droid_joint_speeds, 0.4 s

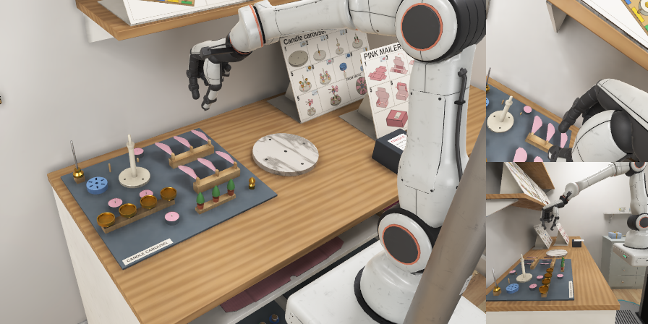R joints -2 6 109 -5 25 -2, 691 45 298, 12 7 -99, 99 -5 12, 13, tips 29 42 177, 30 90 178, 9 62 106, -14 57 97, -31 56 87. Torso joints 585. Base. Camera -215 617 898, 63 -49 -60, -59 -80 4

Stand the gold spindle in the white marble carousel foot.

[-0.38, 0.48, -0.43, -0.85, -0.13, 1.19, 0.91, 0.000, 0.000, 0.000, 0.000, 0.000, 0.000, 0.000, 0.000, 0.000, 0.000, 0.000, 0.000, 0.000, 0.000, 0.000, 0.000, 0.000, 0.000, 0.000]
